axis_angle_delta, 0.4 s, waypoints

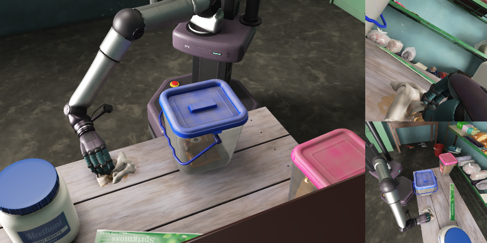R 657 -99 13, 26 54 -80, 58 57 58, 0, tips 16 51 121, 21 61 126, 4 59 125, -12 54 122, -28 56 109. Camera 1250 392 935, -67 -27 -69, -38 92 1

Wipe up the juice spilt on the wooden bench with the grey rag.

position: -3.6 6.6 0.0; rotation: 0.40 0.58 -0.71 4.4; thumb: 0.0 0.6 -0.3; index: -0.1 -1.2 -0.4; middle: 0.0 -0.5 -0.2; ring: 0.0 -0.1 0.0; little: 0.0 0.0 0.0
